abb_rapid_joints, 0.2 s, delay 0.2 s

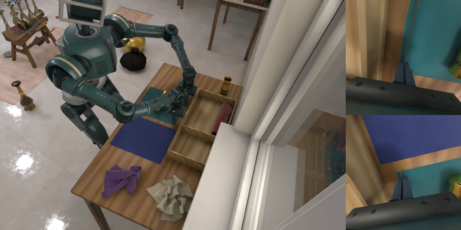R joints 72 3 -89 64 74 -82 -28, 503 25 13, 0 0 -100, -100 0 0, 2. L joints 80 39 -101 85 83 -72 137, 505 212 13, 1 0 -100, -100 2 -1, 2. Torso joints 369. Base. Camera 772 -831 1102, -20 62 -76, 92 38 6
T_ROB_R: MoveAbsJ [71.9,3.1,-89.2,63.7,73.6,-82.1,-28.2], vmax, fine, tool0;
T_ROB_R: g_MoveTo 2.1;
T_ROB_L: MoveAbsJ [79.9,39.0,-101.2,84.9,83.3,-71.6,136.6], vmax, fine, tool0;
T_ROB_L: g_MoveTo 2.1;
Set_torso [369.0];
Set_base [0.0,0.0,0.0];

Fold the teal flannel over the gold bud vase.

T_ROB_R: MoveAbsJ [72.5,4.0,-88.9,66.4,73.7,-83.3,-26.7], vmax, fine, tool0;
T_ROB_R: g_MoveTo 3.0;
T_ROB_L: MoveAbsJ [80.8,40.1,-100.9,87.2,83.1,-72.7,137.8], vmax, fine, tool0;
T_ROB_L: g_MoveTo 3.0;
Set_base [0.1,-0.1,0.0];
